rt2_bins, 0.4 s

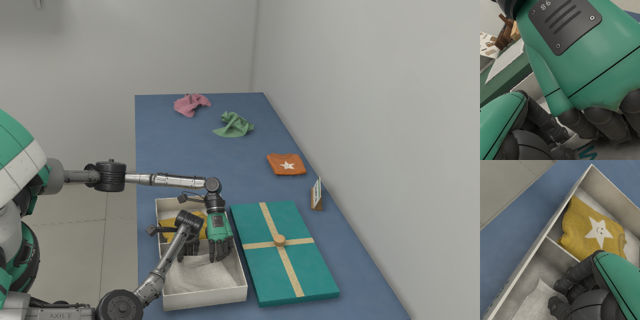R 497 155 30, 0 -15 -99, -1 99 -15, 0, tips 21 50 120, 22 62 127, 4 52 125, -13 50 122, -28 51 109. L 597 154 31, 0 -16 -99, -2 99 -16, 0, tips 17 -38 124, 22 -52 126, 2 -48 124, -12 -46 122, -28 -49 110. Base. Camera 424 -809 990, 20 83 -52, 98 -19 7

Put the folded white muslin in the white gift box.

0 128 128 128 128 128 128 187 124 87 143 129 155 136 128 148 132 128 143 128 128 142 128 128 128 128 128 128 128 186 123 171 146 130 95 138 127 105 133 128 112 128 127 114 128 128 128 128
